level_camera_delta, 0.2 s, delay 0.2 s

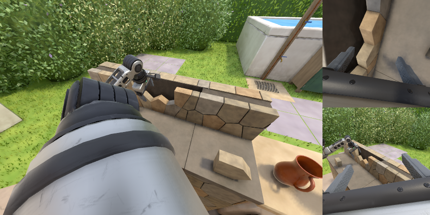R 360 53 -14, -37 7 93, 87 -33 37, 110. L -75 359 509, 18 90 39, -37 43 -82, 94. Base. Head 63 43. Camera 1358, 0 69 73, 100 0 0

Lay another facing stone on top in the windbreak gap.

R500500500 L451520481511495531500 B500500500
